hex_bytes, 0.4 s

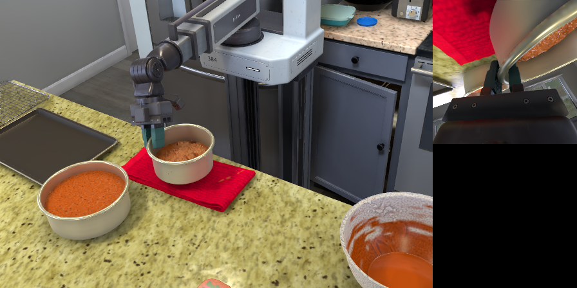R -218 725 1049, 2 87 -50, 87 -26 -41, 15. Camera 817, -5 58 82, 100 8 0

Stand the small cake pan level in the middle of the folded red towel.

8257E2861800800800FFF
